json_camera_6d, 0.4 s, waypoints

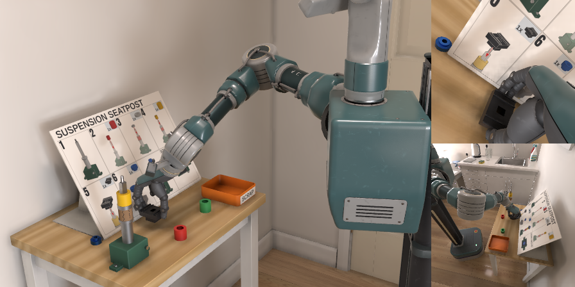R -163 173 1414, 3 93 37, -83 -18 54, 51, tips 15 12 125, 24 77 125, 7 78 125, -10 42 56, -22 42 51. Base. Camera 1469, -3 -93 -36
{"arm": {"position": [-0.163, 0.173, 1.414], "rotation": [-0.564, 0.323, -0.760, -0.825, -0.182, 0.535], "gripper": 0.051, "thumb": [0.015, 0.012, 0.125], "index": [0.024, 0.077, 0.125], "middle": [0.007, 0.078, 0.125], "ring": [-0.010, 0.042, 0.056], "little": [-0.022, 0.042, 0.051]}, "base": [0.000, 0.000, 0.000]}

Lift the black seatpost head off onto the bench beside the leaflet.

{"arm": {"position": [-0.162, 0.174, 1.414], "rotation": [-0.565, 0.322, -0.760, -0.825, -0.182, 0.536], "gripper": 0.037, "thumb": [0.016, 0.027, 0.123], "index": [0.023, 0.070, 0.124], "middle": [0.006, 0.070, 0.123], "ring": [-0.011, 0.042, 0.056], "little": [-0.022, 0.042, 0.051]}, "base": [0.000, 0.000, 0.000]}
